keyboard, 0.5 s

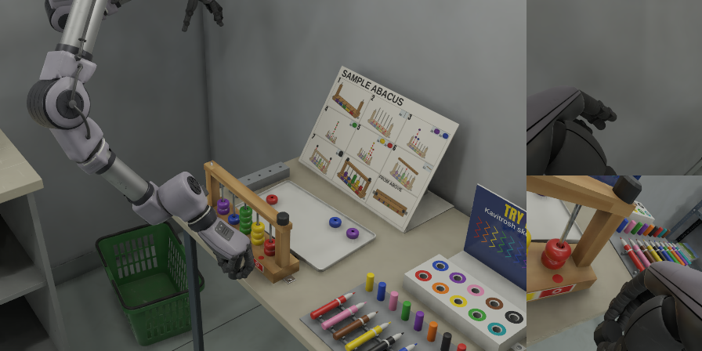R -71 1014 1148, 0 100 0, 95 0 -31, 20, tips 15 30 124, 22 66 125, 5 64 125, -12 43 56, -28 39 51. L -193 783 2024, 0 100 0, -89 0 -45, 96, tips 15 12 123, 26 -105 124, 5 -106 125, -16 -106 122, -40 -102 103. Base. Camera 1073, 0 55 83, 100 0 0

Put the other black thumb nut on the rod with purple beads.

R> x15 B -75 91 7.8
